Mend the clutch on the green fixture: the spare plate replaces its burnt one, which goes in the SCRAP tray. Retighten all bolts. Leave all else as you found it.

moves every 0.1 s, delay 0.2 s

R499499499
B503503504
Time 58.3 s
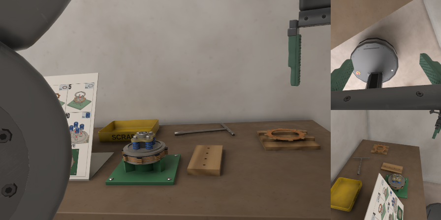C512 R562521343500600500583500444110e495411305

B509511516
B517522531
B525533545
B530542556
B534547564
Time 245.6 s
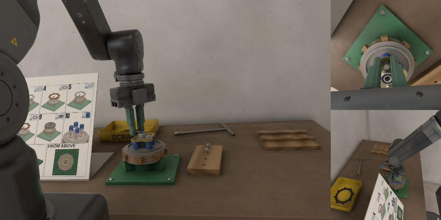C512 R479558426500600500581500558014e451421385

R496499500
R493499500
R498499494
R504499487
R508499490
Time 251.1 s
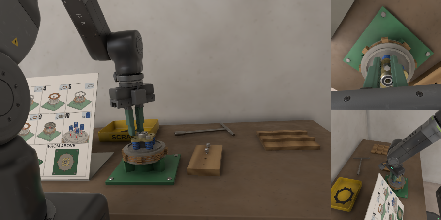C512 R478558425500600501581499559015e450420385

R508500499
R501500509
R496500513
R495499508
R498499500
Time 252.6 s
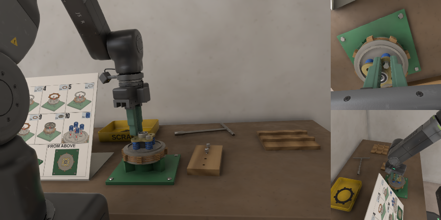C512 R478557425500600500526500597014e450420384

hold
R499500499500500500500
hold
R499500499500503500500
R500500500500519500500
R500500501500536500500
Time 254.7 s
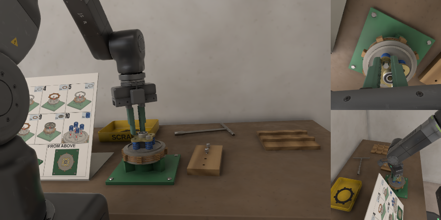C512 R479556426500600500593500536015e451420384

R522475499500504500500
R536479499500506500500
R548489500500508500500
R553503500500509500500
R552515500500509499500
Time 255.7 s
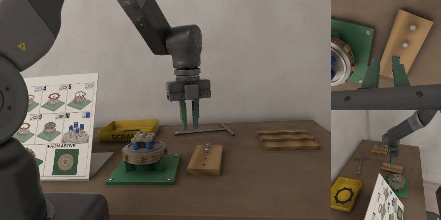C512 R519562428499600500599501513019e475431390

R514520499
R507510499501501499500
hold
hold
hold
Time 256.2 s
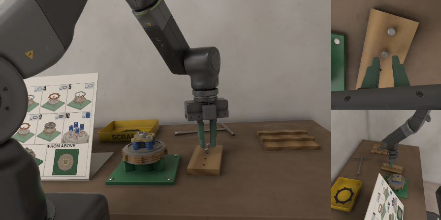C512 R527572428500600500600500509019e482439394

hold
hold
hold
R498499500
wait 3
R498503499
R498506499499500500500
R498507499
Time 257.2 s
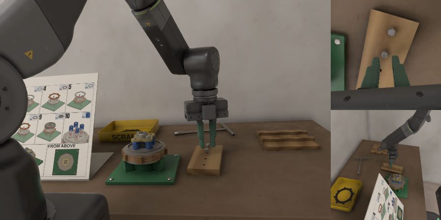C512 R526572428500600500600500509019e482439395

R499506500
hold
hold
R499499499500500500481
hold
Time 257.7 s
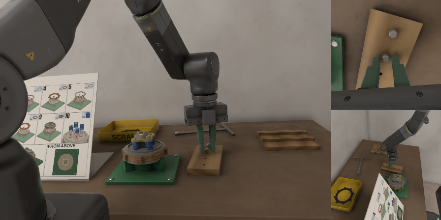C512 R526575428500600499600500509019e483441396

hold
hold
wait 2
R499498499
R499494499
R499489500
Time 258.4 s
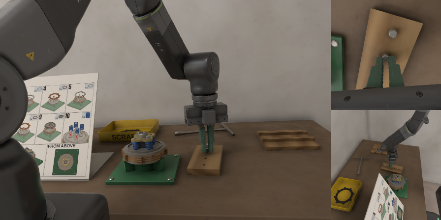C512 R526575428500600499600500509008e483440396

R499487500
R499489499
R499494499
hold
hold
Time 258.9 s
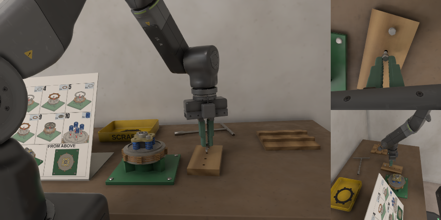C512 R526570428500600499600500509008e481438394

R494492498
R487484496501502500500
R476473494501503500500
R467464492500504500500
R462458490499505500500
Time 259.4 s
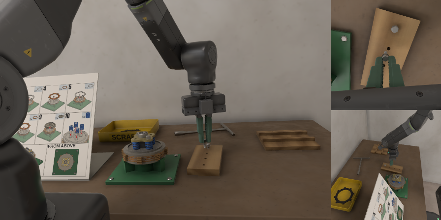C512 R522565427500600500600500507008e476432390

R460458489499506500500
R456463488500506501500
R452471488500506501500
R448483487500507501500
R447496486500508500500
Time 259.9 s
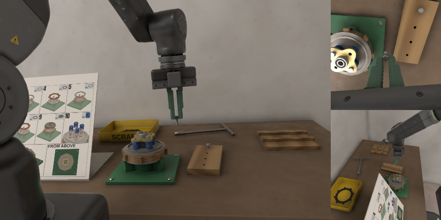C512 R501545421500600500600500497008e457416374

R455511488500507500500
R467522491500504501500
R482523495500502501500
R493517498
R498509499
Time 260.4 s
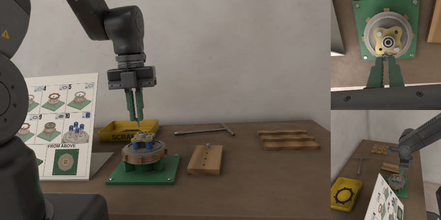C512 R478548414500600500599500486008e448414372

hold
hold
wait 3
R501499500
hold
R500500499
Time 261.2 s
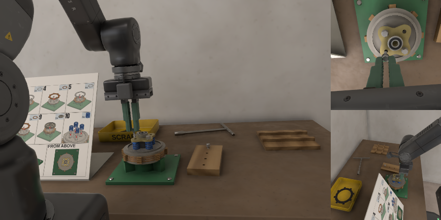C512 R478552414500600500599500486008e449415374

hold
hold
R500502499
R500504499
R500504500
R499503500
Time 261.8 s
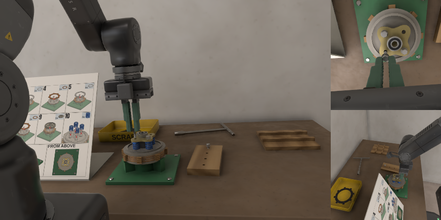C512 R478553414500600500599500486008e449415375

R499501499
hold
hold
hold
R500502499
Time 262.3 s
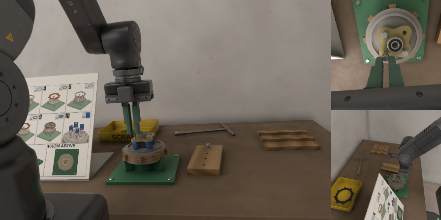C512 R478553414500600500599500486008e449416375

R500504499
R500506500
R500506499
hold
R499501499
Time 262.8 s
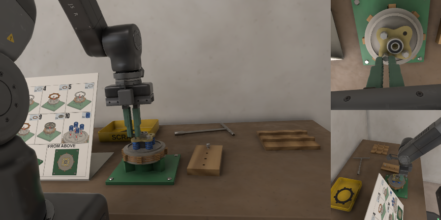C512 R478556414500600500599500486008e450417378

hold
hold
R498500499500519500500
R497500500500539500500
R497500501500550500500
R497500501500556500500
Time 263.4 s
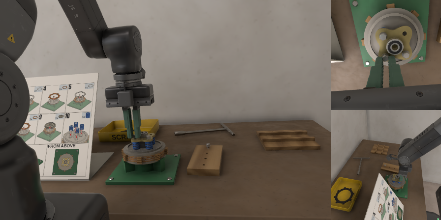C512 R477556414500600500591500458008e450417378

R498500502500558500500
R498500502500554500510
R499500501500534500506
hold
hold
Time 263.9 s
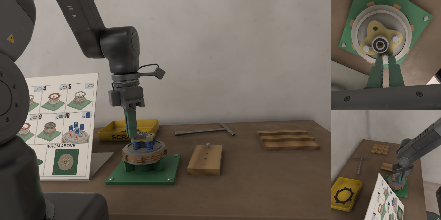C512 R476556416500600500521500402013e449417379

R500500499500496500500
R500501498500477500500
R501503497500460500500
R501502498500469500500
R500500499
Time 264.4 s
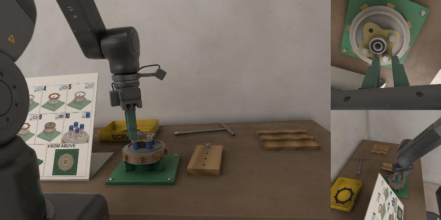C512 R477557415500600500542500409016e450417379

hold
hold
hold
hold
R499500495
R499500493
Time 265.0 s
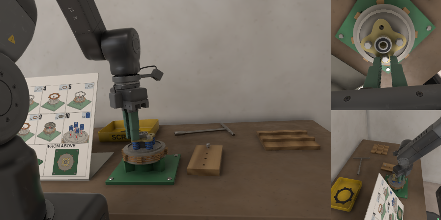C512 R477557415500600500558500419014e450418379

R505500497
R511500503500500500500
R508500507
R498499506
R489499500
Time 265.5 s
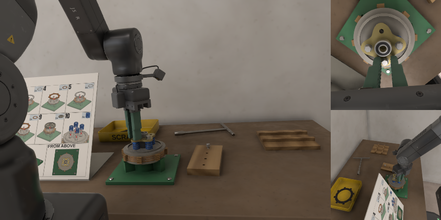C512 R479557416499600501558501419014e451418380

R485499493
R491499491
R501499492
R510500498
R513500505
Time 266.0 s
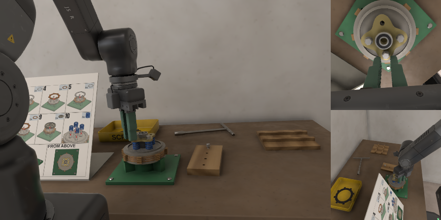C512 R476557414500600500558500419015e449417378

R510500509
R500500507
R489500500
R485500494
R491500491
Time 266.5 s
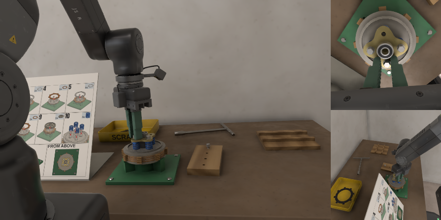C512 R477557416500600500558500419015e450418380

R501499492
R510499498
R513500506
R510500509
R499499507
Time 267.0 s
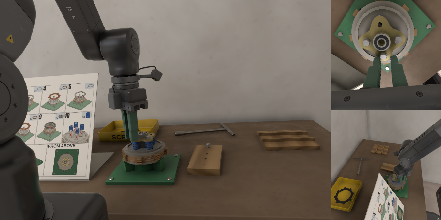C512 R478557415499600500559501419015e451418380

R489499500
R485499494
R491499491
R501499492
R510500498
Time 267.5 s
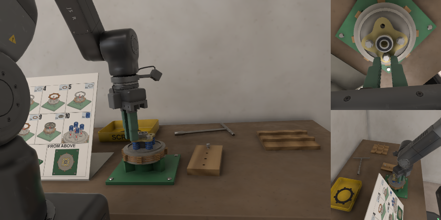C512 R475557414500600500558500419014e449417379

R513500506
R510500509
R500500507
R489500500
R485500494
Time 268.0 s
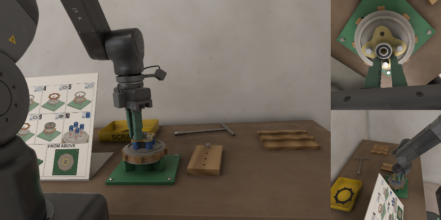C512 R478558417499600500558500419015e451418380

R490499491
R501499492
R511500498
R513500506
R510500510
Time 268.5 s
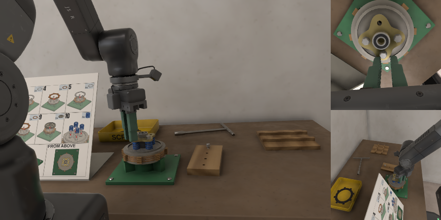C512 R476557414499600500558501419015e450417379

R500500507
R489500500
R485499493
R490499491
R501499492
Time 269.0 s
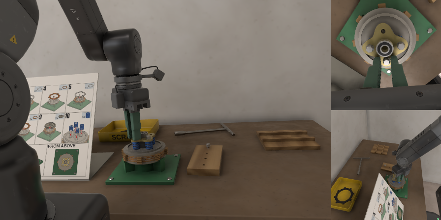C512 R476558415500600500558500419015e449418380

R511500498
R513500505
R508500505
R497500499
R493500497
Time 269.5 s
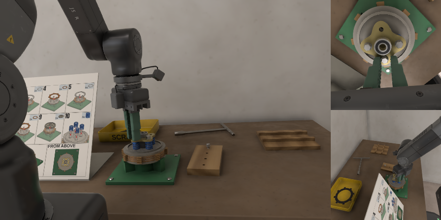C512 R478558416499600501558501419014e451418380

hold
hold
hold
R499499496
R499499493
R505500497
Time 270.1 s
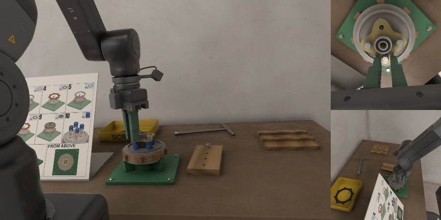C512 R477558415500600500558500419014e450417379

R510500502499500500500
R507500506
R499500507
R490500501
R486500495
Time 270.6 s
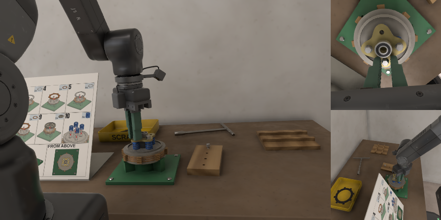C512 R478558416500600500558500419014e451418381

R491499491
R501499492
R509500498
R513500505
R509500508
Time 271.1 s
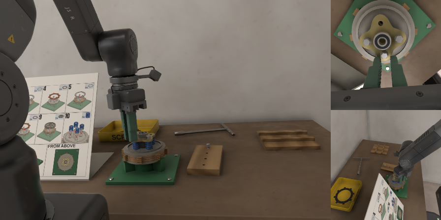C512 R476558414500600500558500419015e450418379

R499500507
R489499501
R486499494
R491499492
R501499492
